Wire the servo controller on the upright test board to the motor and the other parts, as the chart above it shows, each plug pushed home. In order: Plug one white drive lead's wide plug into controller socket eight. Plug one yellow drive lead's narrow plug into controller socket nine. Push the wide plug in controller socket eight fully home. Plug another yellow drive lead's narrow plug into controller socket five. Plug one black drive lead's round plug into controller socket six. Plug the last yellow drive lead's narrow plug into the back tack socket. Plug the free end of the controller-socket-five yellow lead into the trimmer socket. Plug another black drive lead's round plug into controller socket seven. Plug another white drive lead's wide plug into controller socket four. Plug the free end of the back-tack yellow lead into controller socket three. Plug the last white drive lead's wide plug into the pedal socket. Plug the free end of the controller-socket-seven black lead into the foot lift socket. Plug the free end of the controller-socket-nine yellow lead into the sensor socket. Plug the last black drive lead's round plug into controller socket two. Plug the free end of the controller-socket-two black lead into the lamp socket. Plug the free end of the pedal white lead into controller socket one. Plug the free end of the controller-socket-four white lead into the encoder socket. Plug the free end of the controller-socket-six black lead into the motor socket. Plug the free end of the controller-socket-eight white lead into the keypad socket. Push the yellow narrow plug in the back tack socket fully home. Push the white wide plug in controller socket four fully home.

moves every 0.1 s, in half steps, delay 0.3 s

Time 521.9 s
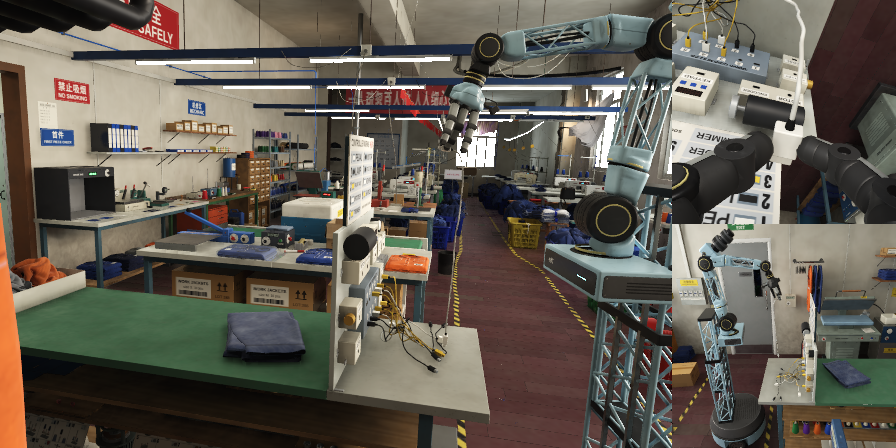C508 R582494606466594500502501400017t500480675i530595677m500520677r470595676e720420589

R524526520501468497500t500517493m500476490
R522526521501468497500t500519492m500473488
R520528522499468498500t500521491m500470486
R523526523499468498500
R522526521501468497500t500522490m500469485
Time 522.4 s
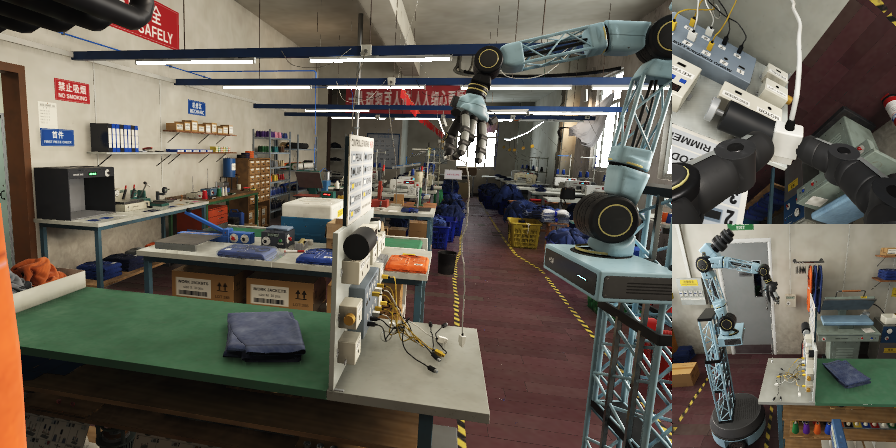C508 R589502612469594489534500406016t500480675i530595677m500519677r470595676e722421593

R522526521502468499500
R522526521502470499500
R522526521501470497500
R521526519501470497500
R515526513502476499500
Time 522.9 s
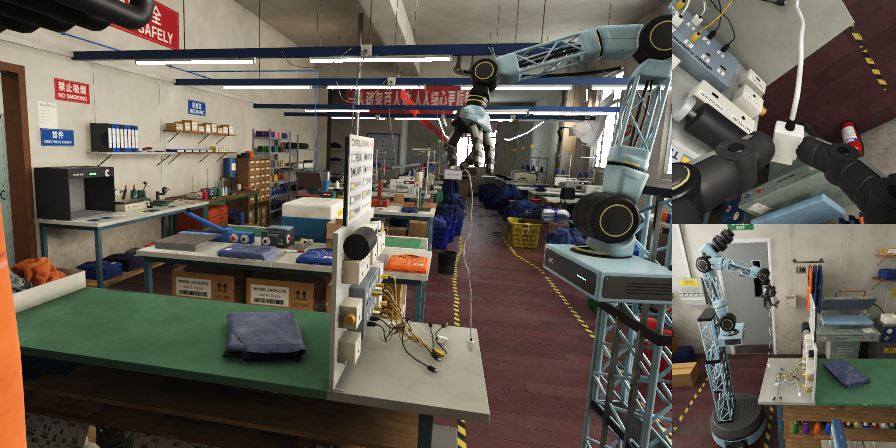C508 R595509617474595481561500421015t500481675i530595677m500519677r470595676e721421596

R510526509500484500500
R507526506
R502524504501498497500
R501518502t500517493i500499500m500476490r500499500
R500514500t500511496i500497501m500485495r500497501
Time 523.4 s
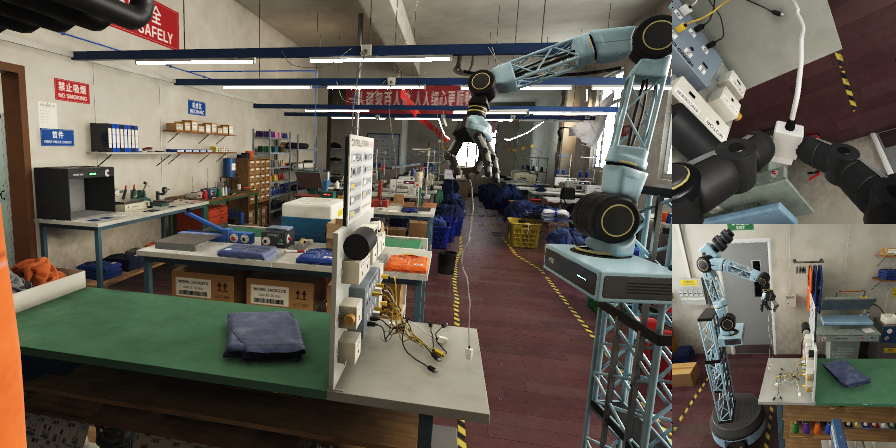C508 R599516620479595476575500434015t500481675i530595677m500519677r470595676e718420598

R500510500t500509497i500498500m500487496r500498501
R500508500501500502500i500500499r500500499
R500506500r500501499
R502506499
R500508500
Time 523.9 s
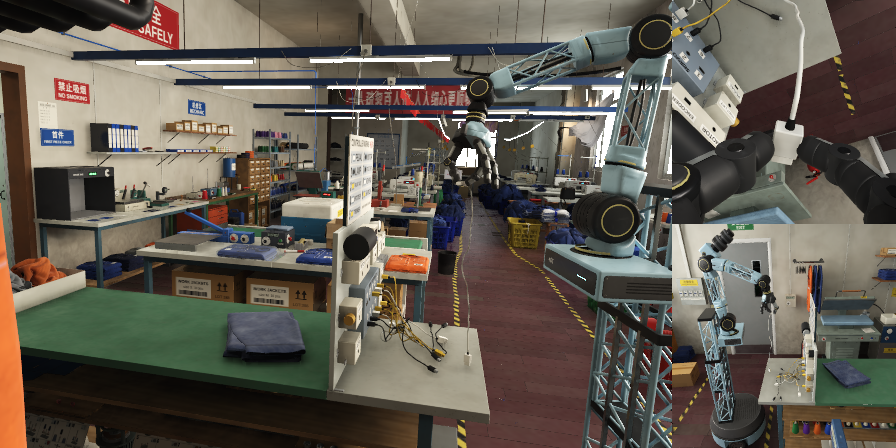C508 R599520621480595477575500434017t500480676i530592677m500520677r470592677e717420598

R500508500
R500508500
R500506500
R500506500
R500508500
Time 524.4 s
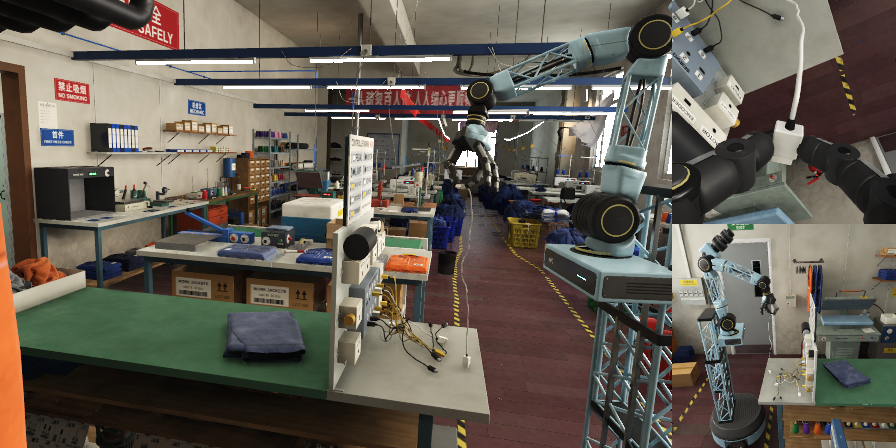C508 R599522621479595477575500434017t500480676i530593676m500520677r470593676e716420598

R499510498
R498512495
R495522483
R493534470
R489544461501500497500
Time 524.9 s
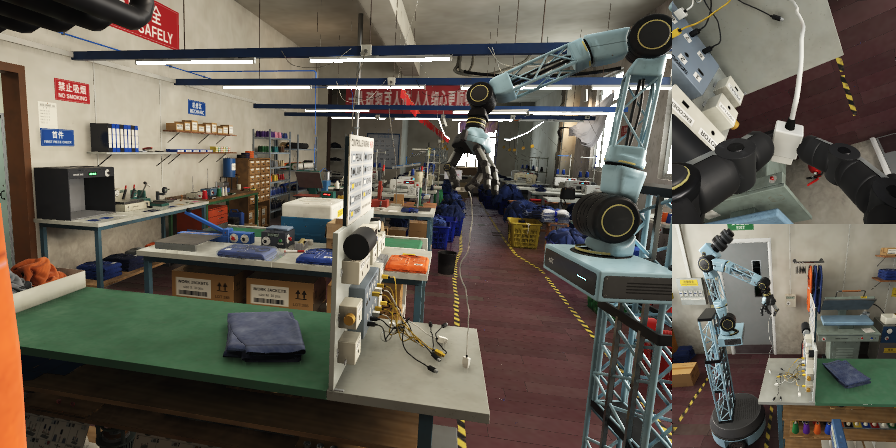C508 R599525620479595477575500434017t500480676i530593676m500520677r470593676e715420598

R486548454t500511496i500501500m500484494r500501500
R486552449502500499500t500513495m500481493
R487554451t500516494i500501500m500478491r500501500
R489552450502500499500t500518493m500475489
R487552451t500520491m500472487
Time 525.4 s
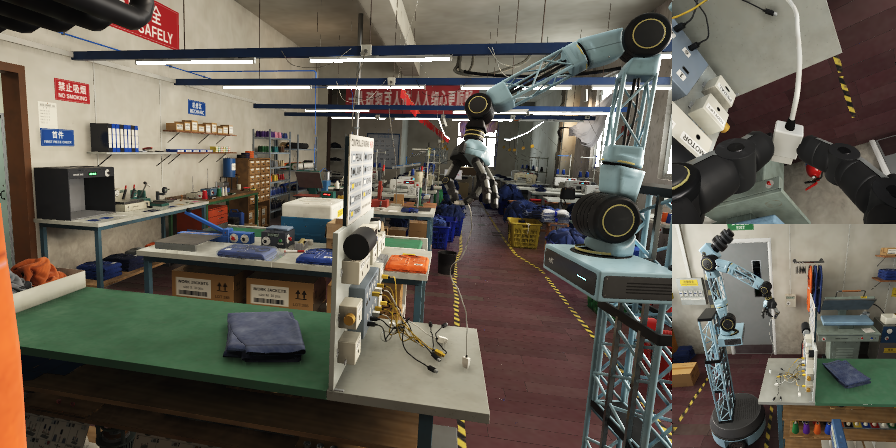C508 R596537609481596478575500434016t500480676i530594676m500520677r470594676e710419598

R486554449t500521490m500469485
R487554451502500499500
R487552451
R485552452
R487552451500500500500
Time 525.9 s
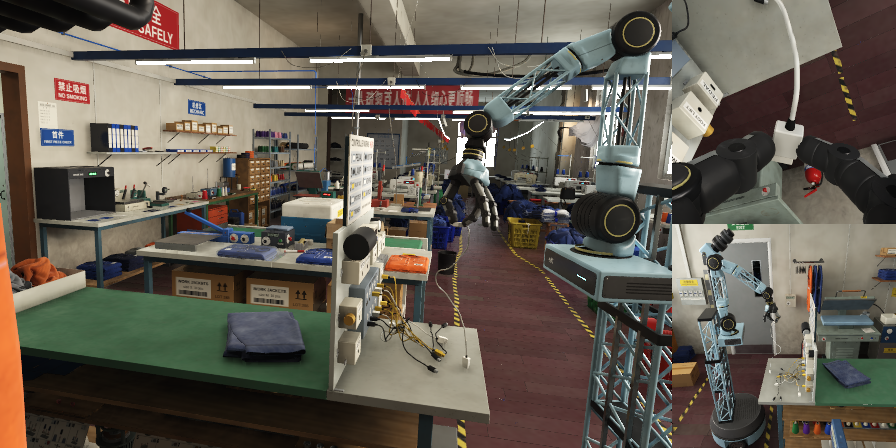C508 R593551596482596480575500434015t500481675i530595676m500520677r470595676e699418597

R487554451502500499500
R486552449
R487552451500500500500
R486552454500502500500
R481554460502506499500
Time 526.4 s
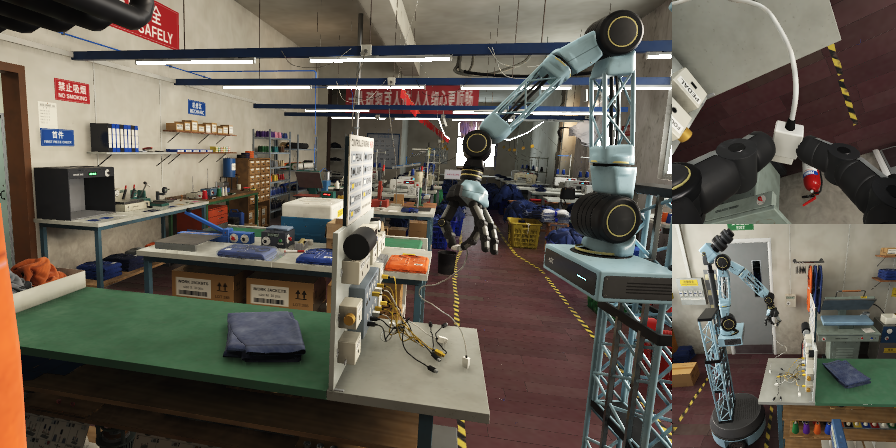C508 R589566583483597481575500434015t500481675i530595676m500520677r470595676e684419594

R468556477502516499500
R456558493500530500500
R443560514498544501500
R431562528498552501500
R428564534500554500500
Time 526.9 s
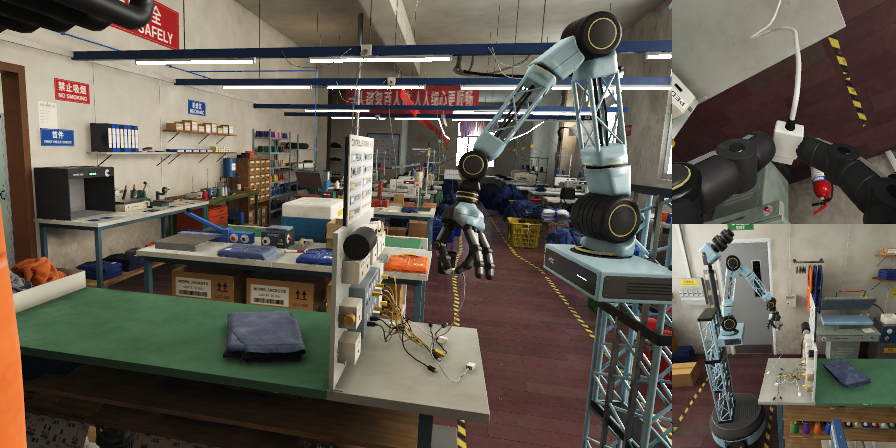C508 R583579574483597484569500427015t500481675i530595676m500520677r470595676e670421590

R428564534501556502500
R429562533501556502500
R430562535501556502500
R432568534501550502500
R440576528503540501500
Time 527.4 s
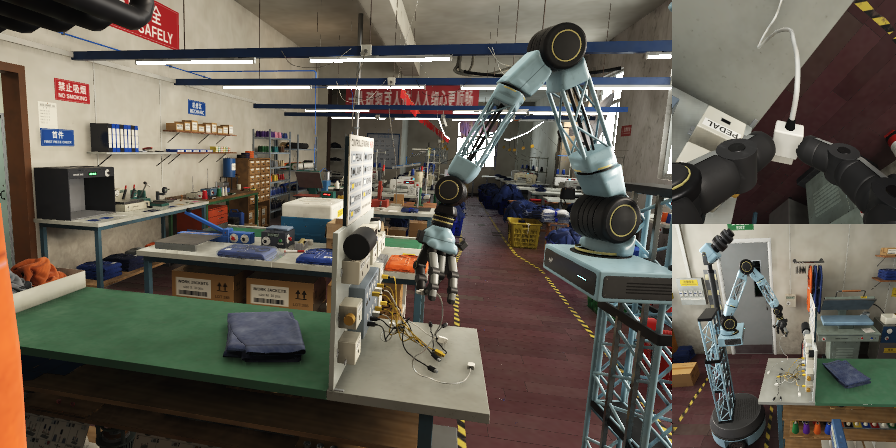C508 R565597581477597493527500404015t500481675i530595676m500519677r470595676e645430583

R451586523505526502500
R462596519505512502500
R470602515505504502500
R473604514505500502500
R474602511505498502500
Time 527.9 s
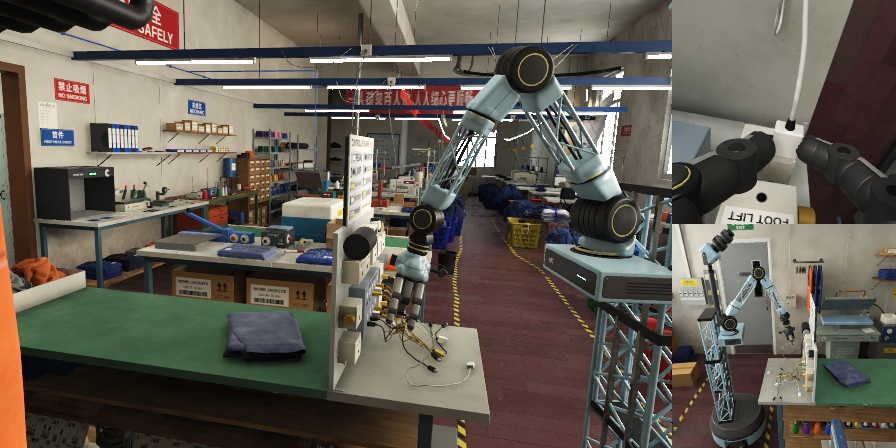C508 R548620589477597505491503400015t500481675i530595676m500519677r470595676e616450573

R471594513504498500500
R467572514504498500500
R464546512
R463520510
R464506512t500519492m500472487r500499500
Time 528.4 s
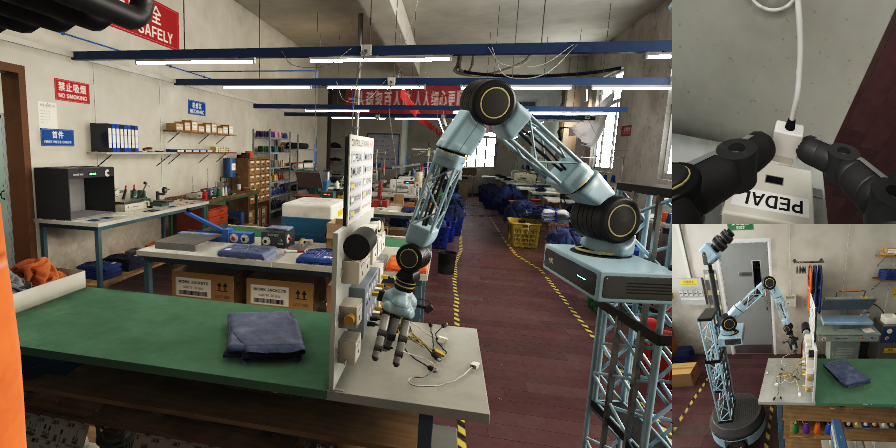C508 R541646592477597509492507401015t500481675i530595676m500519677r470595676e597470575

R475500509t500517493i500499501m500475489
Rt500511496i500497502m500483494r500497501
Rt500509497i500498501m500486495r500499501
R500498500
Ri500501499r500501500
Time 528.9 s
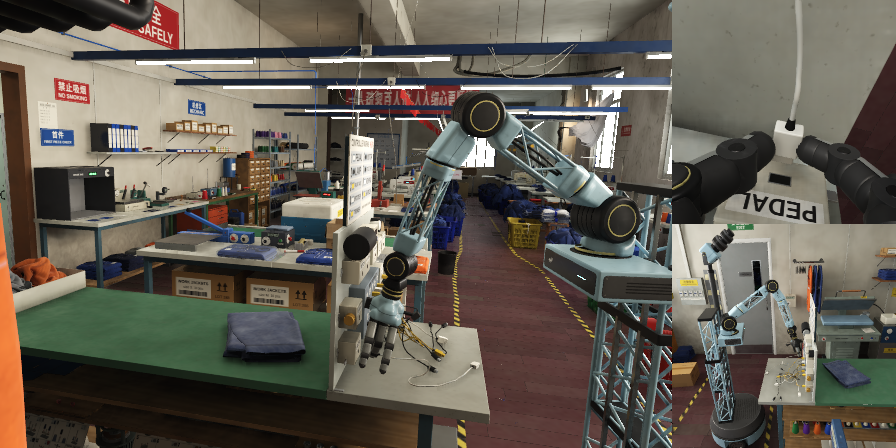C508 R533649594477597509492508401015t500481675i530594676m500520677r470594676e593475575

hold
R496498502
R490500502e499506487
R490500502e499506487
Re499502494
hold
